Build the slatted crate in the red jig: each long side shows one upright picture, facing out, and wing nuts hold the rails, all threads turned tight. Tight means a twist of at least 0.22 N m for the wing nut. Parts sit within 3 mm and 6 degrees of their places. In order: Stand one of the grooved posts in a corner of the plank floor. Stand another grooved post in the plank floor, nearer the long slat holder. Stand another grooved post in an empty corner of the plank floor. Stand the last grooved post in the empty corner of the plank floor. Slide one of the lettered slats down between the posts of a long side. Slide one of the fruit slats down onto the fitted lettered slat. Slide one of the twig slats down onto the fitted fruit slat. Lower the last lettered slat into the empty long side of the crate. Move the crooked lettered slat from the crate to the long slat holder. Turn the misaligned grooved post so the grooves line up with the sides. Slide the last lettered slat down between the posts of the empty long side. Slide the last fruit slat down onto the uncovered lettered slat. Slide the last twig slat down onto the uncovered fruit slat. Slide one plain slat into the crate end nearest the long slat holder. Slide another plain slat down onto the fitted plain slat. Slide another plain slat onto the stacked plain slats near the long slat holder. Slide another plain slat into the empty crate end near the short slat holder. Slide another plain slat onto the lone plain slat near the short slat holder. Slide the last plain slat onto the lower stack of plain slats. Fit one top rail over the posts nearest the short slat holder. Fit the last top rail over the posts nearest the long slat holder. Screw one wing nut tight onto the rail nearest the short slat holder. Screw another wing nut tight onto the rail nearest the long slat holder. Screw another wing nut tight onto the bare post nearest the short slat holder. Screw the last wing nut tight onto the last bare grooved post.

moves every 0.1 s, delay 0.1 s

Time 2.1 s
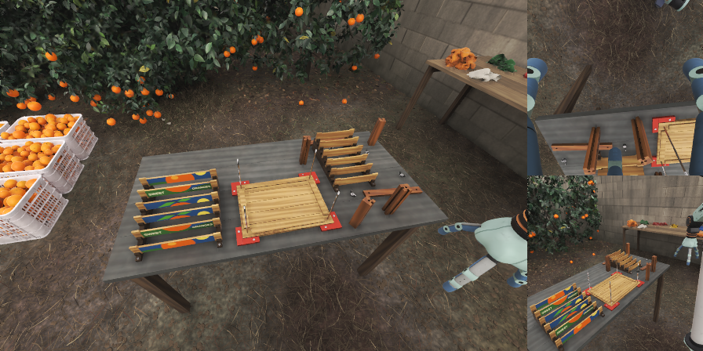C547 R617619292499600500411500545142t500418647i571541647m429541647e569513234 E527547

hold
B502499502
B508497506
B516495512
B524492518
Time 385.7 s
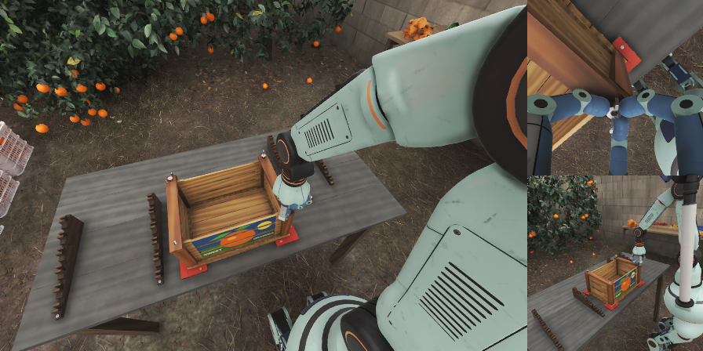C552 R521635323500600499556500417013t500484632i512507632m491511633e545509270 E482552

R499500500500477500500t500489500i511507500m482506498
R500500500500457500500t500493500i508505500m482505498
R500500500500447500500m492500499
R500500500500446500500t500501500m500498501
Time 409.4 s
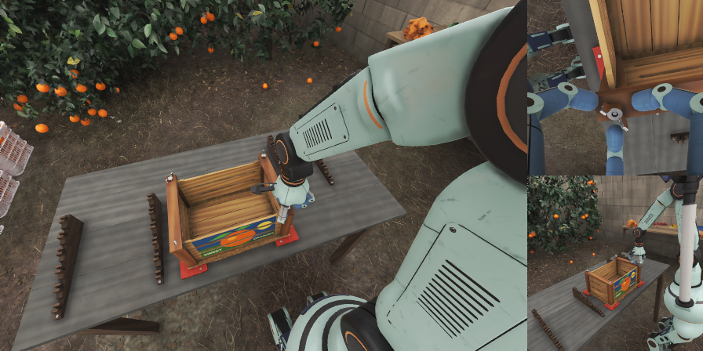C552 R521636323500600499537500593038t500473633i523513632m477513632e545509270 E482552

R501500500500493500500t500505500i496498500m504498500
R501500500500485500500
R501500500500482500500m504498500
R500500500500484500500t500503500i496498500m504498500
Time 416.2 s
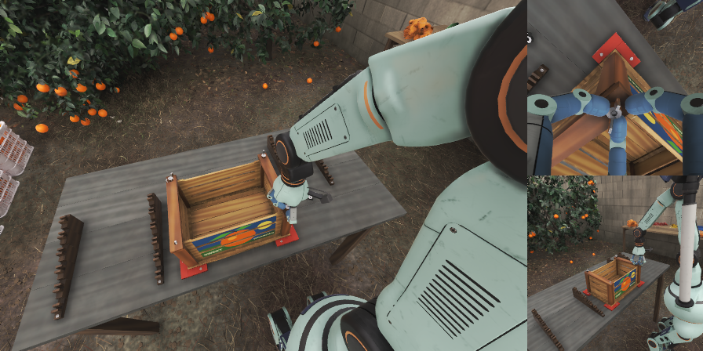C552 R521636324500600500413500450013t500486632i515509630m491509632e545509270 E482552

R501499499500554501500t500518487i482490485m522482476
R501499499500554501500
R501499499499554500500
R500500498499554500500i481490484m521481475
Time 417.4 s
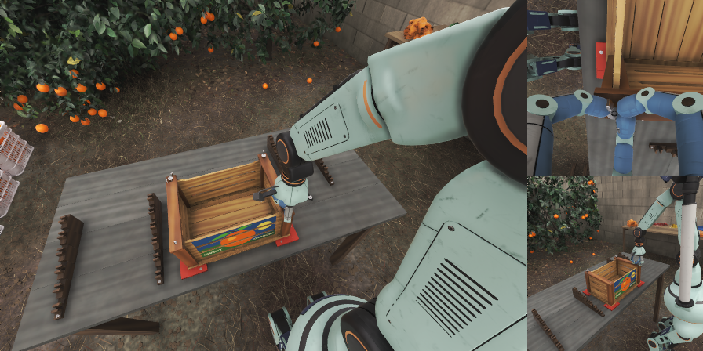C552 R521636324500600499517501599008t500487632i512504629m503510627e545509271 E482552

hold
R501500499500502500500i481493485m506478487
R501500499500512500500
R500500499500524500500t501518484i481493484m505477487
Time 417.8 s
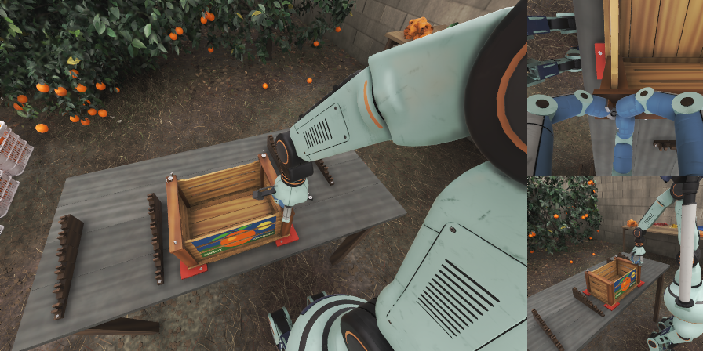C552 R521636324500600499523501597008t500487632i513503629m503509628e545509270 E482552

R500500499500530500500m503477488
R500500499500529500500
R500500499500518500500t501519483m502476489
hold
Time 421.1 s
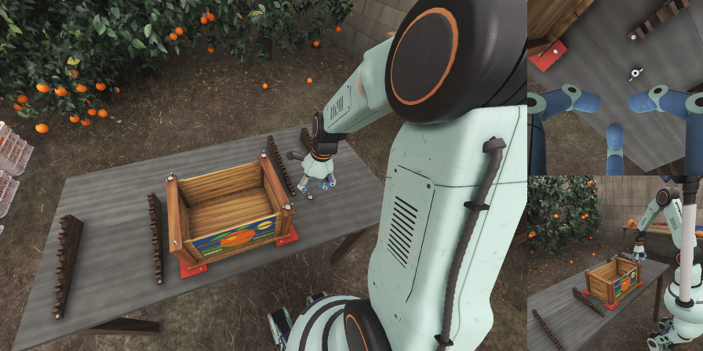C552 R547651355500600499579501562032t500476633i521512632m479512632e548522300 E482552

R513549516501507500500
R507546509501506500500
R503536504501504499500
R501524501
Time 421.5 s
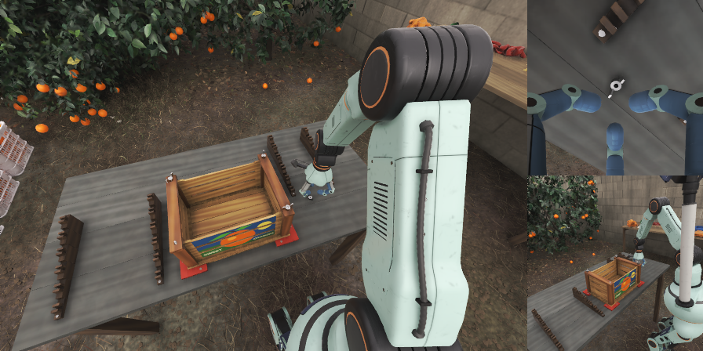C552 R551670360500600499584501555032t500476633i521512632m479512632e549534315 E482552

R499512500501501500500
hold
R500500499
hold
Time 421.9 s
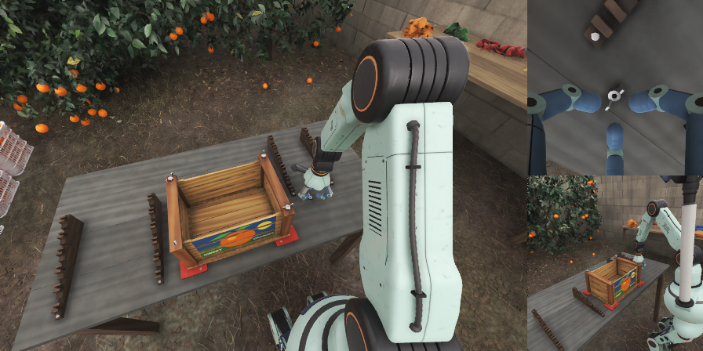C552 R550673360500600499584500554032t500476633i521512632m479512632e549535317 E482552

R500501500
R500507500500504500500
R500512500500509500500
R500513500500508500500
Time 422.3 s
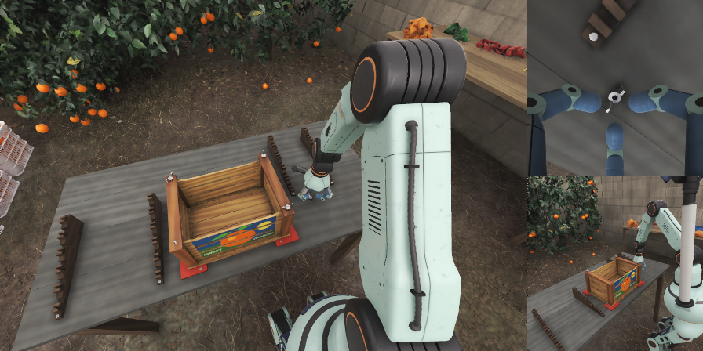C552 R551676360500600499587500548032t500476633i521512632m479512632e549537318 E482552

R500512500500504500500
R500511500
R500509500
R500506500
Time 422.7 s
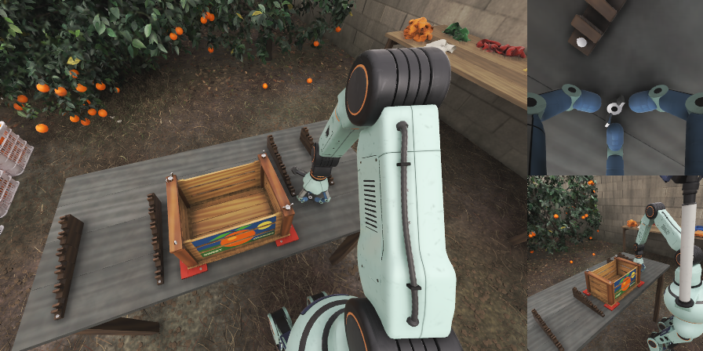C552 R551680360500600499589500545032t500476633i521512632m479512632e549540321 E482552

hold
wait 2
Rt500506500i496498500m504498500
hold
Ri496498500
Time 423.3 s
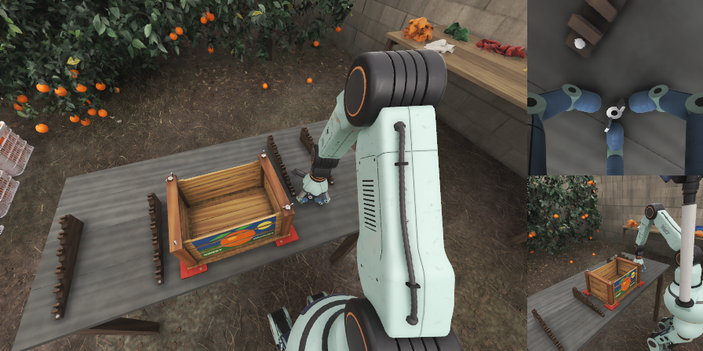C552 R551681360500600499589500545028t500479633i519511632m480511632e549541321 E482552

Rt500504500i496498500m504498500
Rt500503500i496498500m504498500
Rt500503500i496497500m504498500
Rt500504500i496497500m504497500
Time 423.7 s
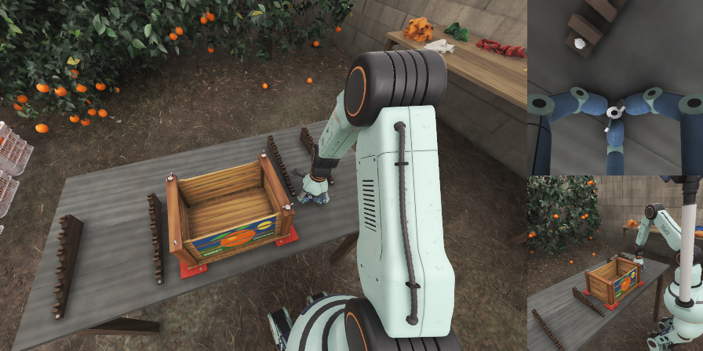C552 R551681360500600499589500545019t500483633i515509632m484509632e549541321 E482552

Rt500504500i496497500m504497500
Rt500499500i500500499m504497500
Ri501500500m504497500
Rm502498499
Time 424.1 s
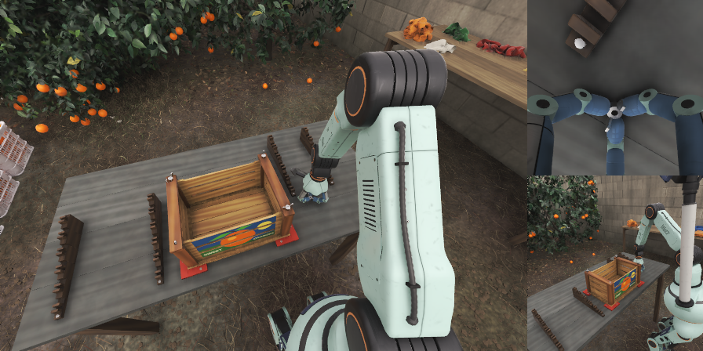C552 R551681360500600499589500545013t500485633i513508633m488507633e549540321 E482552

Rt500504498i496498498m502499498
Rt500507497i493496496m503498497
Rt500505498i495497498m501500499
Rm502499498
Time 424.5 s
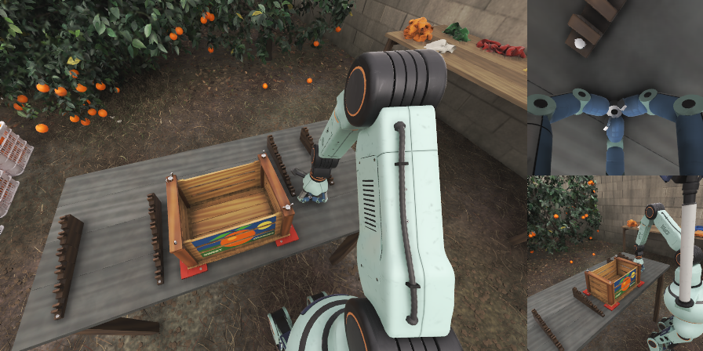C552 R551681360500600499589500545011t500486633i512508632m490506632e549541321 E482552

Rt500504498i496495497m503498498
Ri495495496
hold
Ri495495496m503498498
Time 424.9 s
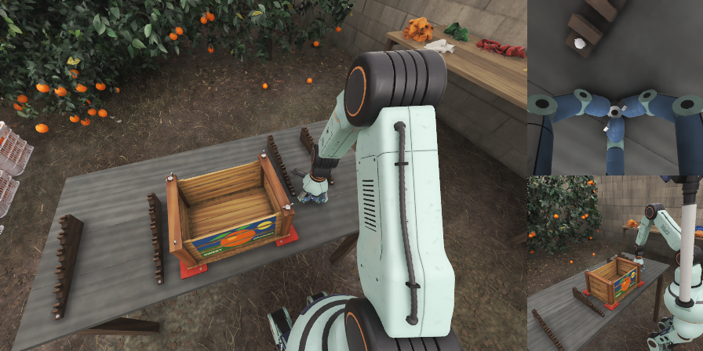C552 R551681360500600499589500545011t500486633i512507633m490506632e549541321 E482552

R500493500500497500500t500505497
R500480500500492500500
R500466499500480500500i495494496m504498498
R500453500500463500500
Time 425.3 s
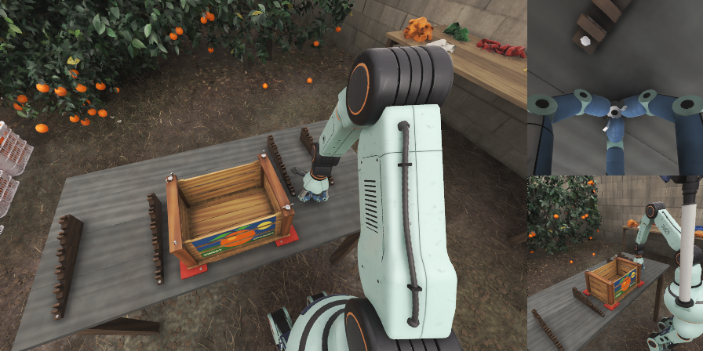C552 R551675360500600500584500554010t500486633i512507632m490506632e549535316 E482552

R500445500500451500500i494494496m504498497
R499442499499446500500t500506496i493494495m504497497
R496446497499446499500
R491450495500445499500
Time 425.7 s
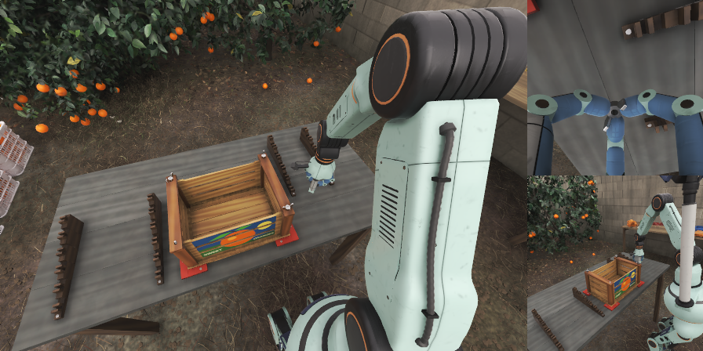C552 R550655360500600500538500593010t500486633i512507632m490506632e549525305 E482552

R483458490499445500500
R475468486499445500500
R467478481499445500500
R458486476499444500500
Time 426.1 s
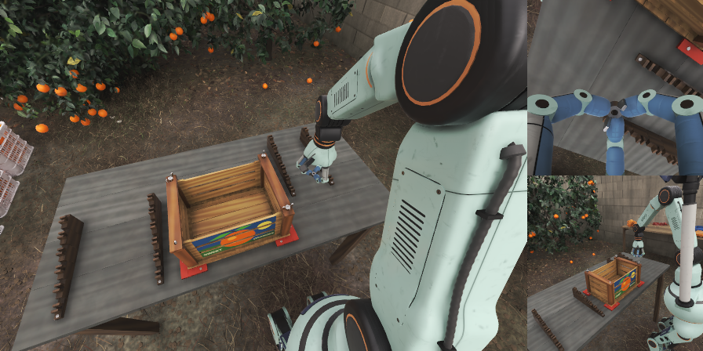C552 R542635355500600500448500585010t500486633i512507632m490506632e546515288 E482552

R452492473500444500500
R450495471500445500500
R449497469499445500500
R448497469499445500500i494493495m504498498
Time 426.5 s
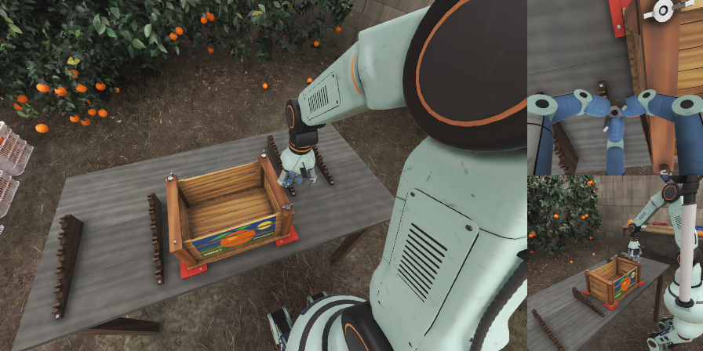C552 R524632344501600500404501528010t500486633i512507632m490506632e543512281 E482552

R448497470499445501500
R448497470499445501500
R448498470499445501500
R447498469499445501500
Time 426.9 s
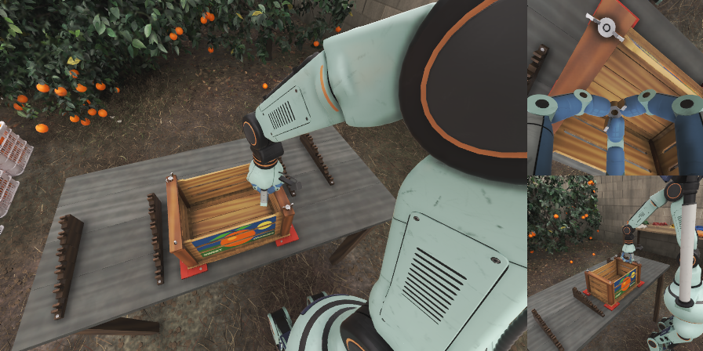C552 R499630329501600500420501440010t500486633i512507632m491506632e537511276 E482552

R448497469499445501500
R449497470499446501500
R448497470499445501500
R447498470500445501500
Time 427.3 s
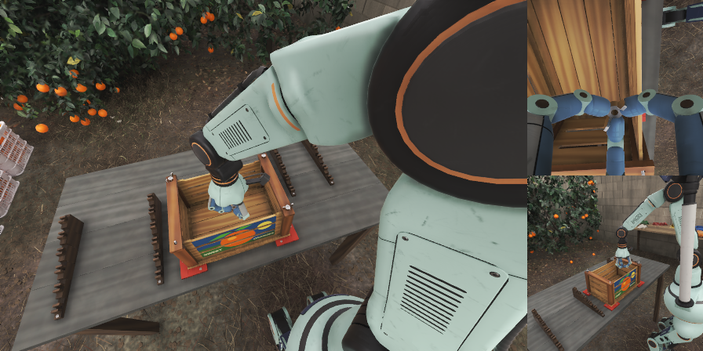C552 R477629316501600500490500400010t500486633i512507632m491506632e530513275 E482552

R448498470500445501500
R449497470499446500500
R454498473499452500500
R462500479499461501500
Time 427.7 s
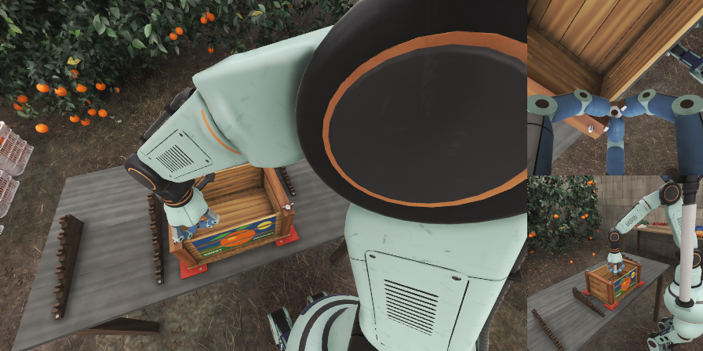C552 R458627304501600500558499419010t500486633i512507632m491506632e522515274 E482552

R475503486499474501500
R488508493500487501500
R497509498
hold
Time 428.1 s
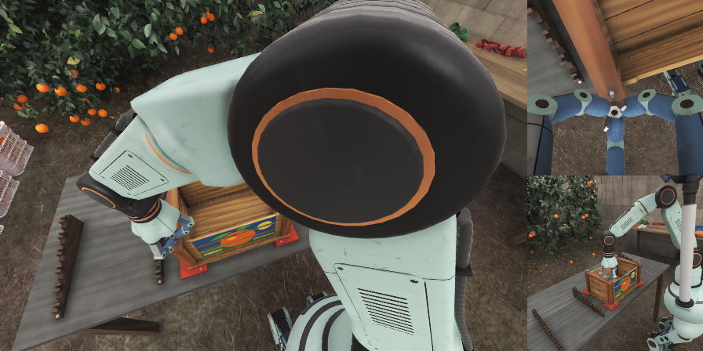C552 R446629298501600500587499450010t500486633i512507632m491506632e514518274 E482552

Ri494493494m503498498
hold
hold
R499504500
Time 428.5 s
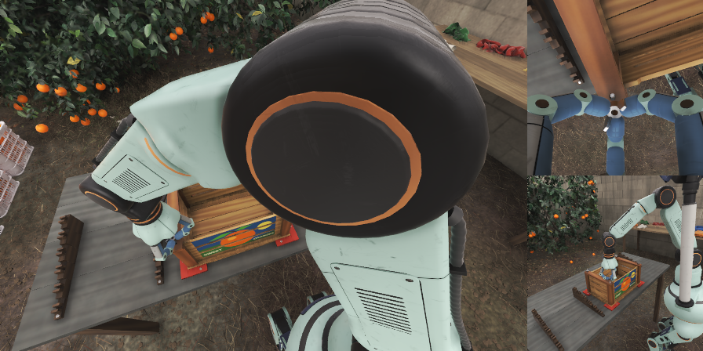C552 R446630298501600500586500450010t500486633i512507632m490506632e514518274 E482552

R499509500501500501500
R499509500
R499507500
R499506500501500500500
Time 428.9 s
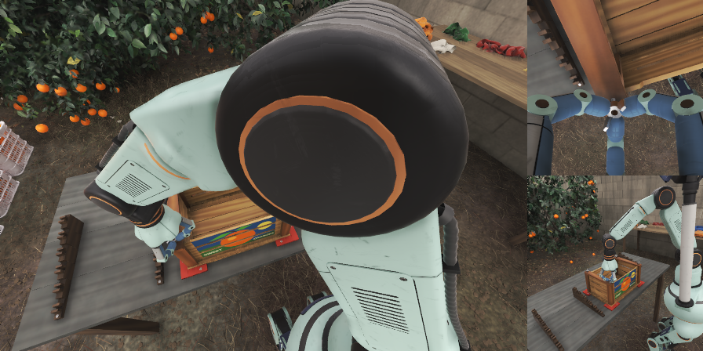C552 R446633298500600501586501450010t500486633i512507632m490506632e513519275 E482552

R500505500
hold
hold
Ri494493495m502498499
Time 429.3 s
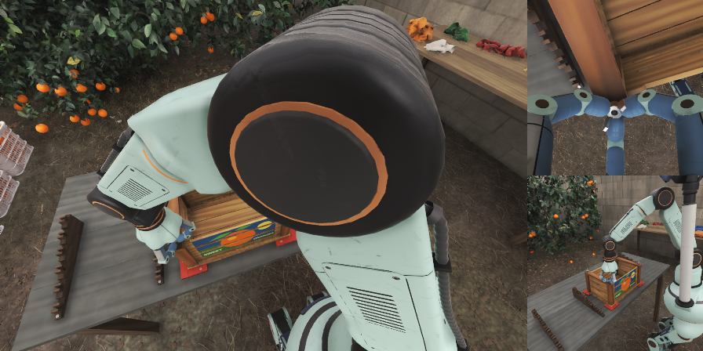C552 R446635298500600502586501450010t500486633i512507632m490506632e512519275 E482552

hold
R500500500500504500500
R500500500500523500500
R499500500500544500500
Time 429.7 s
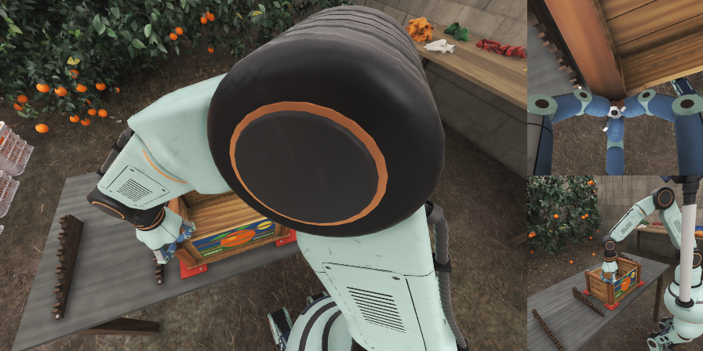C552 R446635298500600502583501444010t500486633i512507632m490506632e512519275 E482552

R499501501500554500500
R499501501500556500500
R500500501500556500500
R500500501500557500500
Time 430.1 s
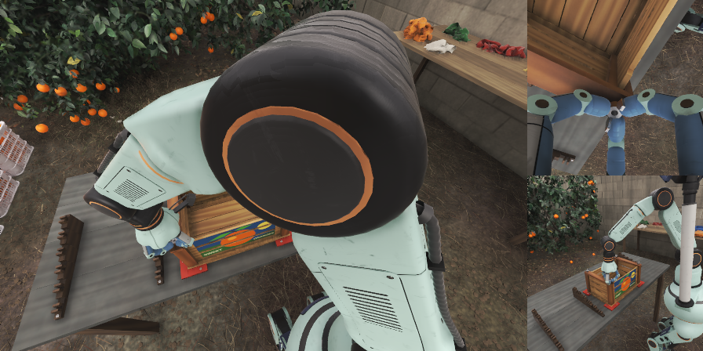C552 R446635298502600502518501402010t500486633i512506632m490507632e511520275 E482552

R500500501500556500500
R500500501500556500500
R500500501500557500500m502496497
R500500501500556500500
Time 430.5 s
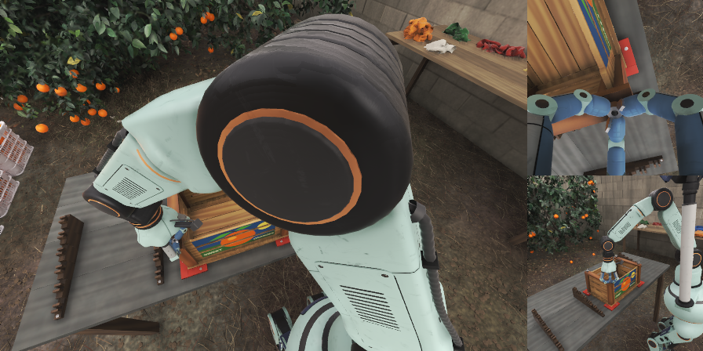C552 R446635298503600500430502428010t500486633i512506632m490507632e510521276 E482552

R501500501500556500500
R501500501500556500500
R501499501500556500500
R501499501500556500500
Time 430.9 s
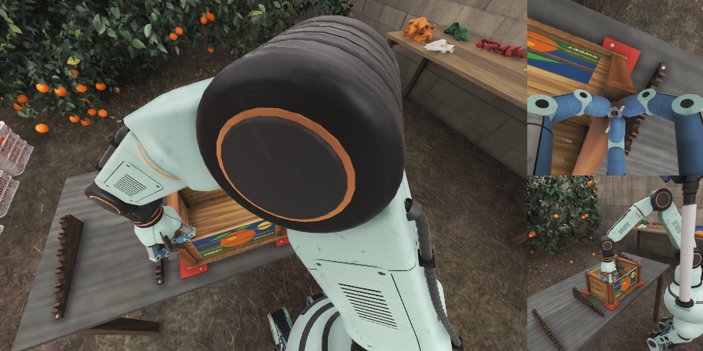C552 R446635298503600498400503504010t500486632i512506632m490507632e510521276 E482552

R501500500500556501500
R501500500500556501500
R501499500500556500500i493494495m502495498
R501500500500556500500
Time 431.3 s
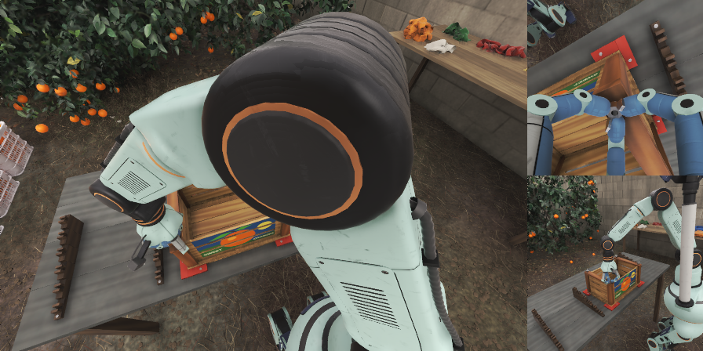C552 R446635298501600497436503577010t500486632i512506632m490507632e511520276 E482552

R501500500500557500500
R501500499500556500500
R501500499500556500500
R501499499500556500500
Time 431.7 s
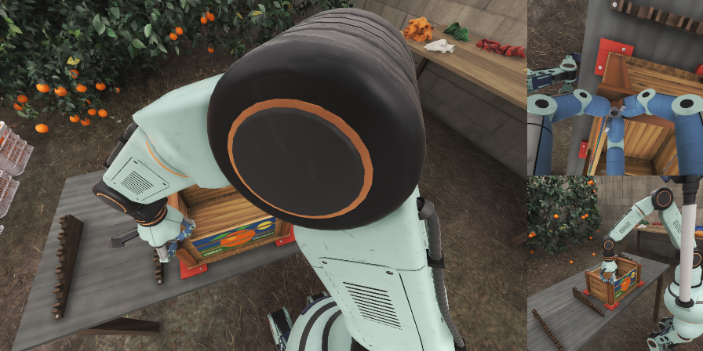C552 R446635298499600498515502599010t500486632i512506632m490506632e512520276 E482552

R500500499500556500500
R500500499500557500500
R500499499500556500500
R500500499500556500500
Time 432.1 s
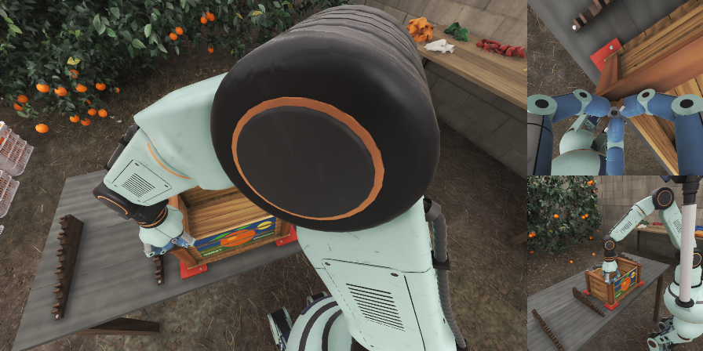C552 R446635298499600499578502563010t500486633i512506632m490506632e512520276 E482552

R500500499500556500500
R499500499500553500500
R499500500501533500500
R500499500501512500500
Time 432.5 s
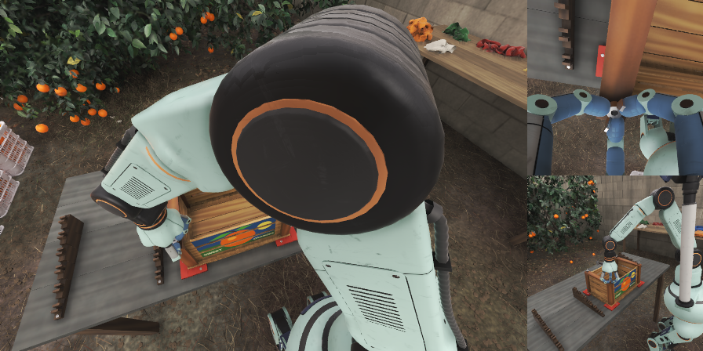C552 R446635298499600501600501490010t500486633i512506632m490506632e512519275 E482552

R500499500500502500500
hold
Rt500505497i495496496m501497498
R499499501499500499500t500502499i498498499m501499499
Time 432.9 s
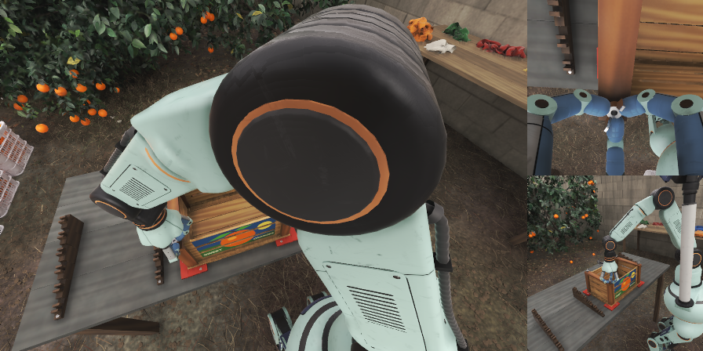C552 R446635298499600501599501486010t500486633i511506632m490506632e512519275 E482552

R499499501498500498500t500499500i501500500m499501500
Rt500496500i503501500m497501500
Rt500495500i505502500m496502500
Rt500487500i512506500m487506500
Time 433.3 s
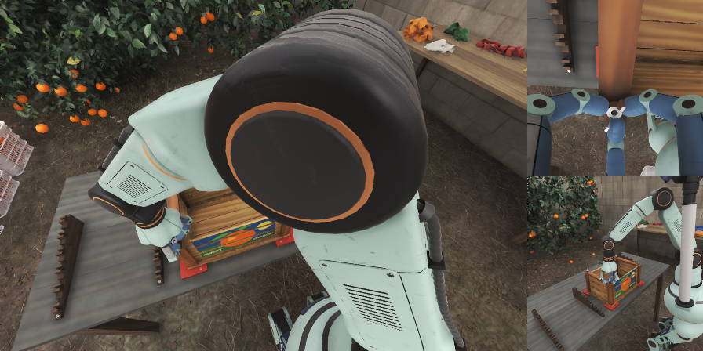C552 R446635298501600499599499486016t500482633i514508632m487508632e511520275 E482552

R500500500500496500500t500491500i513507499m486507499
R500500500500476500500i509505500m491505500
R500500500500454500500i503502500m497502500
R500500500500445500500i499500501
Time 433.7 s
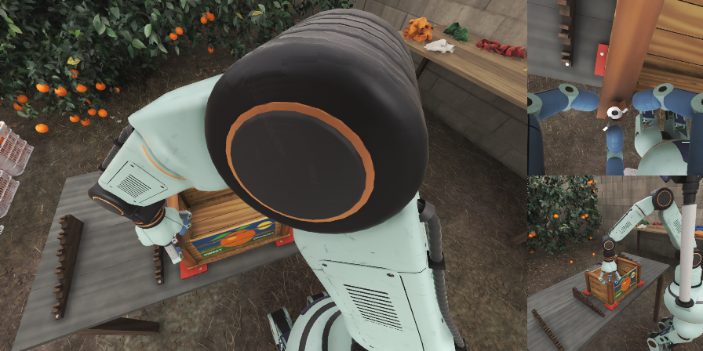C552 R446635298501600499599499511039t500473633i525514632m476514632e511520275 E482552

R500500500500443500500
R500500500500442500500
R500500500500442500500
R500500500500442500500
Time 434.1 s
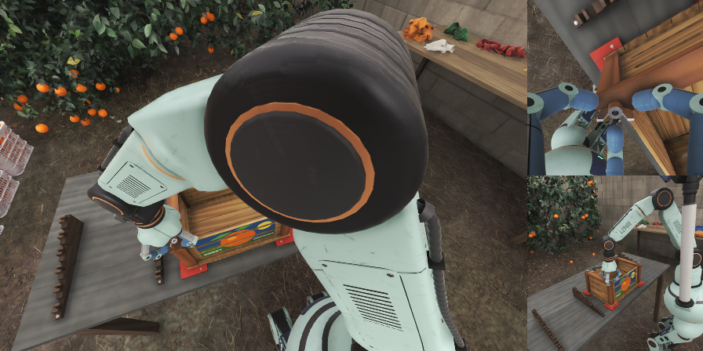C552 R446635298501600500547500588038t500473633i523514633m476514632e511520275 E482552

R500500500500443500500
R500500500500442500500
R500500500500441500500
R500500500500442500500
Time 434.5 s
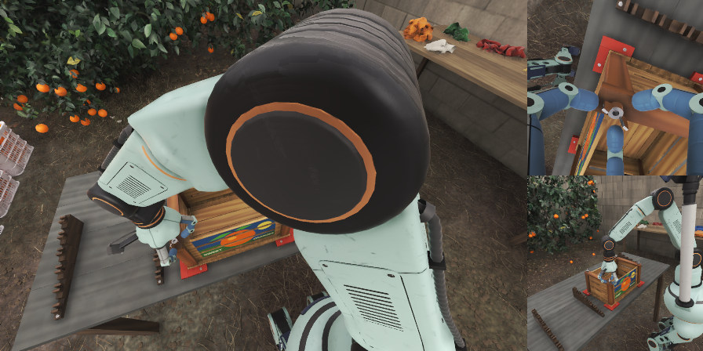C552 R446635298501600500463500593038t500473633i523514633m476514632e512520275 E482552

R500500500500442500500
R500500500500442500500
R500500500500442500500
R500500500500442500500
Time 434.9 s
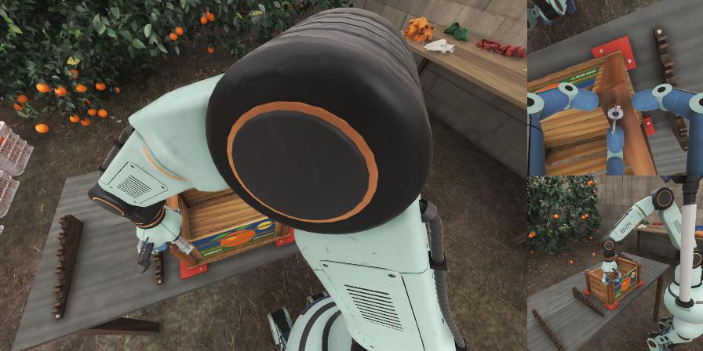C552 R446635298500600500405500531038t500473633i523514633m476514632e512520275 E482552

R500500500500442499500
R500500500500442499500
R500500500500442500500
R500500500500442500500
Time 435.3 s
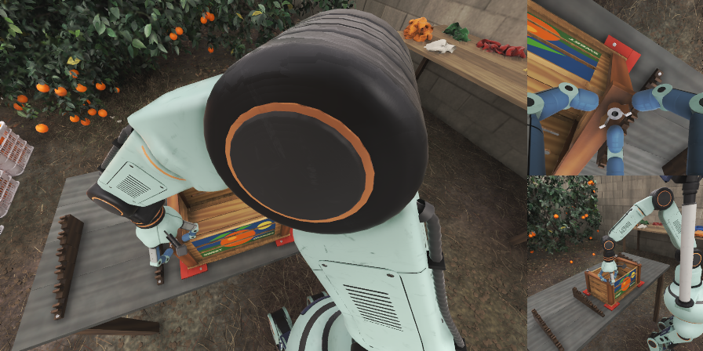C552 R446635298501600499415500447038t500473633i523514633m476514632e512520275 E482552

R500500500500442500500
R500500500500442500500
R500500500500442500500
R500500500500441500500
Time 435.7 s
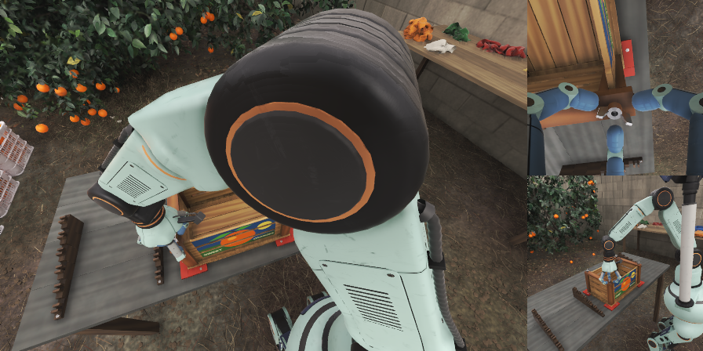C552 R446635298501600499485500401038t500473633i523514633m476514632e512520275 E482552

R500500500500445500500
R500500500500466500500
R500500500500488500500
hold
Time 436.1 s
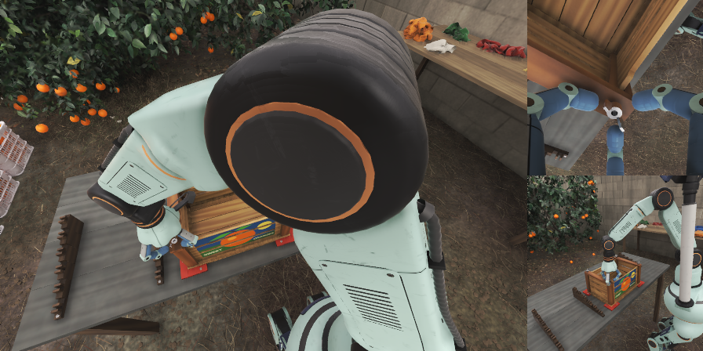C552 R446635298501600499536499407038t500473633i523514633m476514632e511520275 E482552

hold
Rt500505500i495497500m504498501
hold
Rm504497500
Rt500503500i495497500m505497500
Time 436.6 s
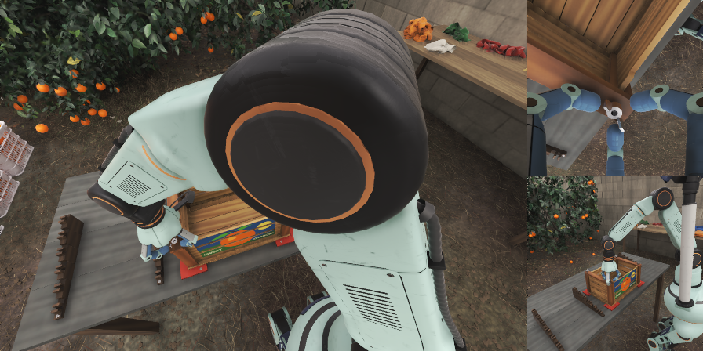C552 R446635298501600499536499407030t500477633i519512633m479512633e511520275 E482552

Rt500503500i495497500m505497500
Rt500503500m505497500
Rt500503500i495497500m505497500
R500500500500504500500t500504500i495497500m503499500
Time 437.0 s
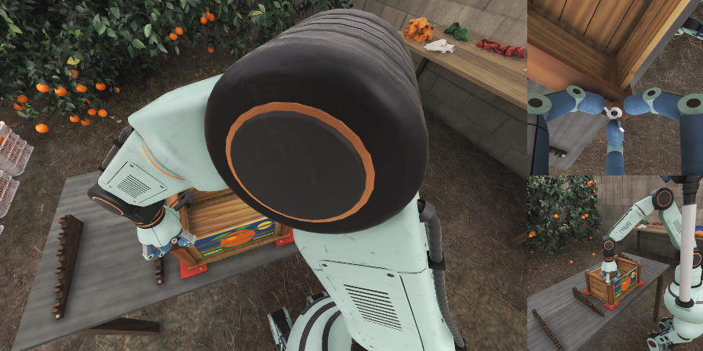C552 R446635298501600499536499407021t500480633i515509633m484509633e511520275 E482552

R500500500500524500500t500504500i495497500m500500499
R500500500500546500500t500505499i498498499
R500501500500556500500t500505499i500500499
R500501500500558500500t500506499
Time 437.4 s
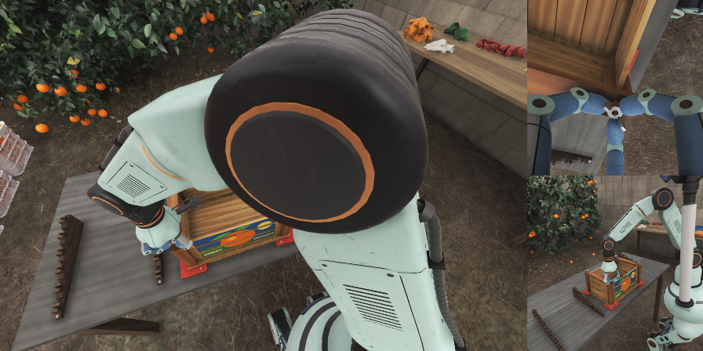C552 R446635298501600499502499400016t500483634i512507634m485508633e511520275 E482552

R500500500500558500500t500506499
R500500499500558500500t500506499
R500500499500558500500t500506499
R500500499500559500500t500504498
